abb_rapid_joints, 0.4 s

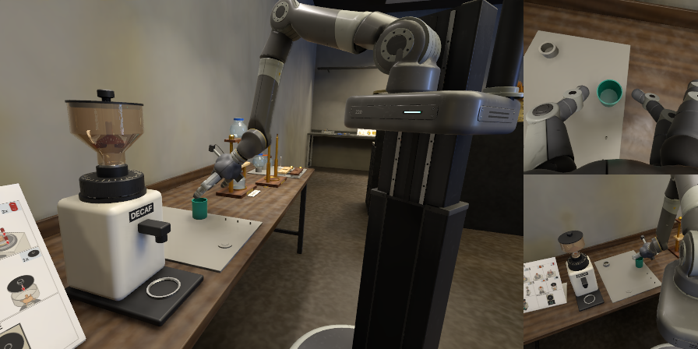R joints 79 63 11 113 -9 -43 89, 354 -542 112, 49 -51 -71, -71 -71 1, 75, tips 0 -50 176, 30 125 157, 0 48 178, -30 124 157. Torso joints 914. Base. Camera 712 381 388, -54 -81 -21, -84 55 3
MoveAbsJ [79.3,63.1,11.1,113.3,-9.0,-43.3,88.8], vmax, fine, tool0;
g_MoveTo 75.2;
Set_thumb [0.0,-50.4,175.5];
Set_index [30.3,124.6,157.0];
Set_middle [0.0,48.1,177.7];
Set_ring [-30.3,124.4,157.1];
Set_torso [913.7];
Set_base [0.0,0.0,0.0];

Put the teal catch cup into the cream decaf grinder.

MoveAbsJ [78.3,69.3,10.9,107.4,-8.5,-43.6,88.2], vmax, fine, tool0;
g_MoveTo 75.5;
Set_thumb [0.0,-50.8,175.3];
Set_index [30.3,124.8,157.4];
Set_middle [0.0,48.2,177.4];
Set_ring [-30.3,124.9,156.5];
Set_base [0.1,0.0,0.0];
